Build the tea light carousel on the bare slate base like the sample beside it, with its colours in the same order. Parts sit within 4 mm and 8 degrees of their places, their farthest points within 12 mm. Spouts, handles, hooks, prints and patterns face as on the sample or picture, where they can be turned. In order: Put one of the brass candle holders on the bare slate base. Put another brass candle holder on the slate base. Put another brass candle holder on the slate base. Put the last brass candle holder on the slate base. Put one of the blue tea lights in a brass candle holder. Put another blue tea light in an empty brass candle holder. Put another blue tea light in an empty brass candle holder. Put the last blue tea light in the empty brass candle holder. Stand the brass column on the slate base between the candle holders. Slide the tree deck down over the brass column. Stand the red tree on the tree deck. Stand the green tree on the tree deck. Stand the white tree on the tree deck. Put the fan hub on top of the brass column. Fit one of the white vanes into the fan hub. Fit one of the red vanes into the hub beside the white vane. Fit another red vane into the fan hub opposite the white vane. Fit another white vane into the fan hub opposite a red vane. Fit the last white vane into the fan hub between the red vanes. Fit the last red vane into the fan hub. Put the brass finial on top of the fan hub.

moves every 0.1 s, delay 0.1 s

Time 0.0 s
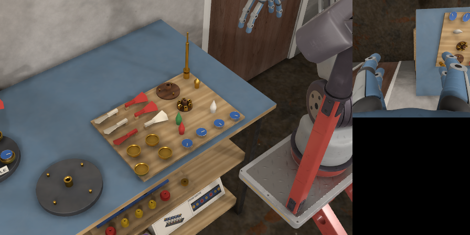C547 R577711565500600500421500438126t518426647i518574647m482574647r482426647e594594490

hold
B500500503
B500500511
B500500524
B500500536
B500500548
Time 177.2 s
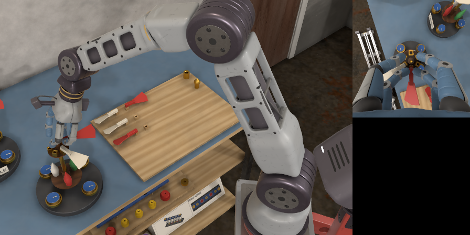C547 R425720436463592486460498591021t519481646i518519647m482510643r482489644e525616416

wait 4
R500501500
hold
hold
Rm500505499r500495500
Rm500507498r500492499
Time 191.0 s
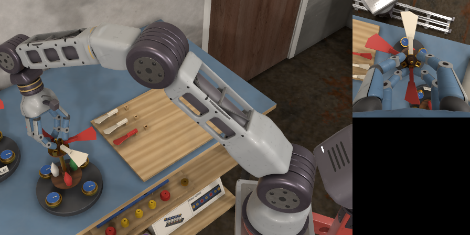C547 R422722437522594473440491421022t519481646i518519647m482510644r482490644e495640424

Rm500508500r500492500
Rm500507499r500493499
Rm500507498r500493498
Rm500505500r500496500
Rm500500501r500500501
Rm500498501r500502501
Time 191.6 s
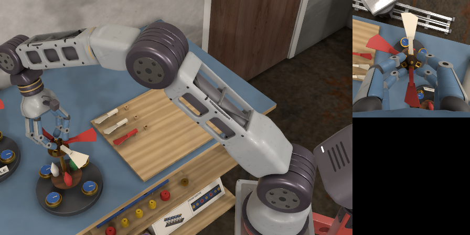C547 R422722437522594473439492421022t519481646i518519647m482518643r482482643e495640424

Rm500497501
hold
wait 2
R500495500501500498500
R499489500502499495500
R498486499502499494500m500500501r500501502
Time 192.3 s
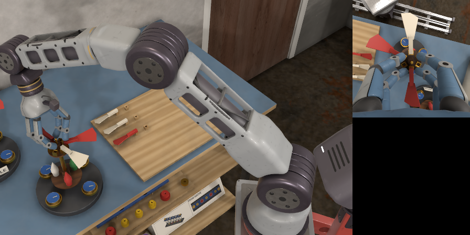C547 R422721437524594474439493421022t519481646i518519647m482515644r482485643e494641424

R498488500502499494500
R499492500m500500502r500501502
hold
Rr500500501
hold
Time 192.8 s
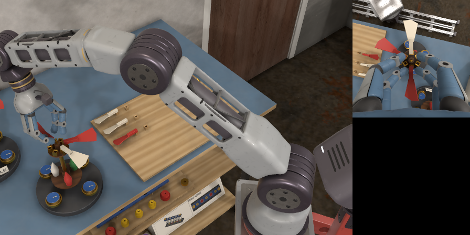C547 R422716437530592477440499420022t519481646i518519647m482515646r482485646e492644423

hold
Rt500503500i500497500m500497500r500502500
Rt500504500i500495500m500496500r500504500
Rt500504500i500495500m500496500
Rt500504500i500495500m500496500r500504500
Rt500504500i500495500m500496500r500504500
Rt500504500i500495500m500496500r500504500
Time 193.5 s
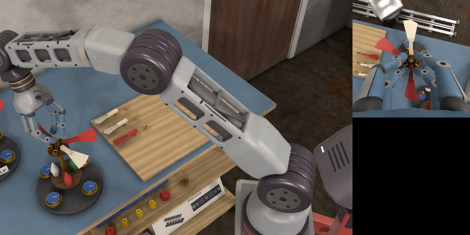C547 R422716437530592476440499420011t519486646i518513647m482510646r482489646e492644423

Rt500504500i500495500m500495500r500504500
Rt500504500i500495500m500495500r500504500
Rt500504500i500495500r500504500
Rt500504500i500496500
R500501500i500499499m500498499r500502499
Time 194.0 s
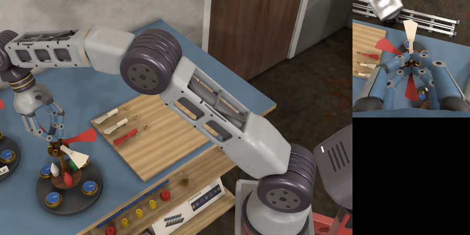C547 R422716437530592476440499420000t519492646i518507647m482506647r482493647e492644423

R500504500t500507497i500488494m500486494r500513494
R500507500t500511495i500482491m500482491r500518491
R500508500t500503498i500493497m500492497r500508497
R501509499t500502499i500495498r500506498
R502511498m500493497
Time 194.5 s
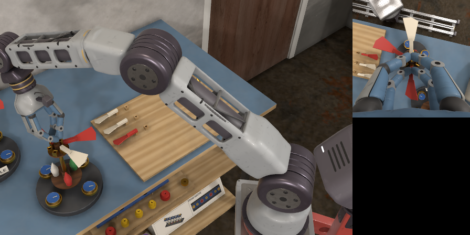C547 R422718437530593477440499420000t519493646i518505646m482506647r482495646e492644423

R502511497m500493497r500505499
Rm500494497r500504499
Rt500503498
Ri500496498r500503499
Rt500502498
R501505499t500502499m500494497r500502499
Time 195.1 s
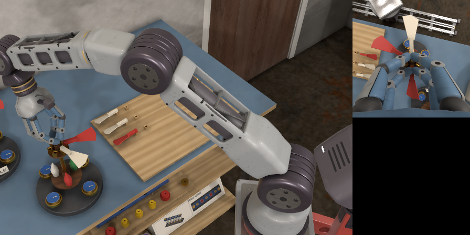C547 R422720437529593477440499420000t519492646i518505646m482507647r482496645e492643423

R501498499t500499499i500501499m500499498r500497500
R503489501499499498500t500492501i500509501m500508500r500489502
R509480512499493498500t500488501i500514501m500514501r500484502
R515478524499486499500i500513501m500513501r500487501
R521486535500479499500t500495500
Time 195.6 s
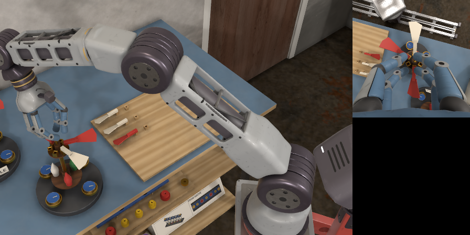C547 R425713441533592479448499415019t519481647i518516647m482518647r482482647e493642424

R525497540500476499500m500503500r500498500
R527512542500475498500i500501500m500500499
R527522542500475499500m500499500
R526530540500475499500r500501500
R526533539500476499500
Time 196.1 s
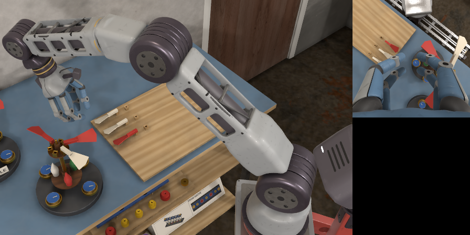C547 R439720462540592494488499401023t519480647i518520647m482520647r482480647e498640429

R524536538501477498500t500501500i500499500m500499500r500501500
R524537538501478499500
R524537537501478499500
R525536537501477499500
R524536537501477499500
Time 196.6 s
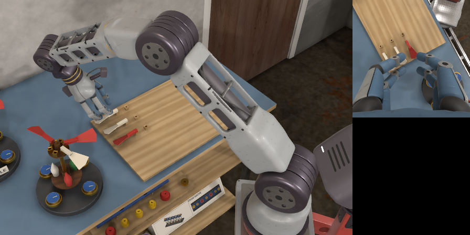C547 R451738482541591511528500404021t519481647i518519647m482519647r482481646e500640435

R524535538501477499500
R523532536501479500500
R521528532501481500500
R516521524501485500500
R510514516500490499500
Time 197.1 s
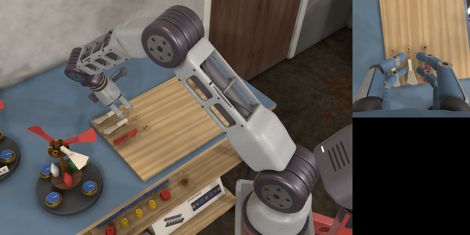C547 R461754500535590526559500419021t519481647i518519647m482519647r482481646e503641442

R506506508500495500500
hold
hold
hold
hold
R500507500
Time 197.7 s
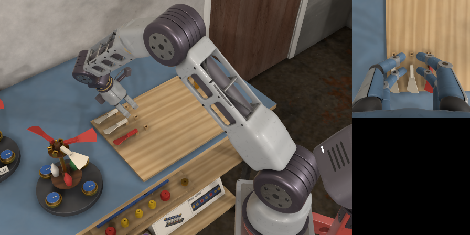C547 R463755502534590527562500422021t519481647i518519647m482519647r482481646e504641443

R500514500501500499500
R501521500
R501522499
R500520500
R500516500
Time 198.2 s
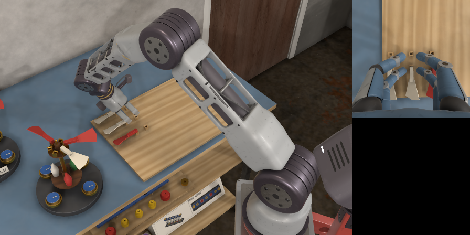C547 R463765502535589528562500422021t519481647i518519647m482519647r482481646e500646445

R500508500
R500503500
hold
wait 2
Rm500485495r500514496
Rm500484494r500516494
